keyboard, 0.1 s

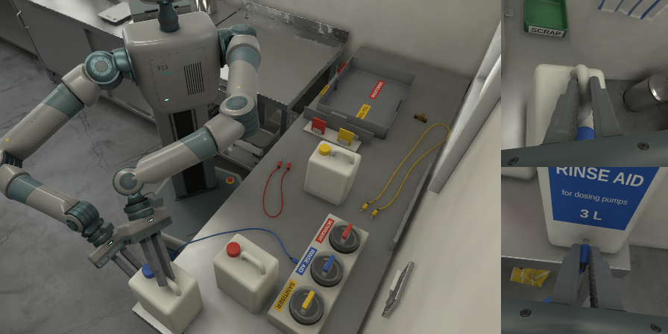R -318 1033 456, 63 64 -44, -58 0 -82, 12. L -213 863 385, 33 67 -66, -50 -47 -73, 16. Base. Camera 1899, 0 75 66, 100 0 0

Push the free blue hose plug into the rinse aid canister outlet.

R> d3 s2 l1 x12 L> x16
